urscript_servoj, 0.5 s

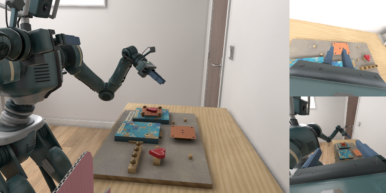R joints 32 44 25 113 -44 93 -39, 322 -258 416, 3 100 -7, 97 -1 24, 110. L joints 27 38 -1 127 -136 88 24, 510 275 239, 80 -20 -57, -15 -98 13, 26. Torso joints 362. Base. Camera 707 -846 458, -23 94 -25, 97 24 2
servoj([0.5615, 0.7690, 0.4295, 1.9796, -0.7645, 1.6235, -0.6729]) # right
rq_move(0) # right
servoj([0.4692, 0.6689, -0.0098, 2.2199, -2.3793, 1.5410, 0.4116]) # left
rq_move(194) # left
set_torso([0.362])
set_base([0.000, 0.000, 0.0000])

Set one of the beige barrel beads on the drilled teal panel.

servoj([0.5081, 0.6426, -0.1590, 1.9078, -2.5871, 1.5332, 0.4300]) # left
